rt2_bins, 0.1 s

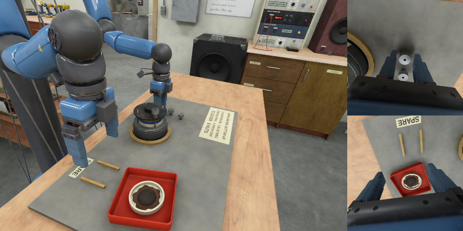R 451 -386 1005, 0 0 -100, 16 99 0, 94. L 492 26 892, 0 0 -100, 26 97 0, 37. Base. Camera 655 -673 1287, -12 84 -52, 98 18 7

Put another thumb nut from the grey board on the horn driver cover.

0 128 128 128 128 128 128 0 128 128 128 128 128 128 254 128 128 128
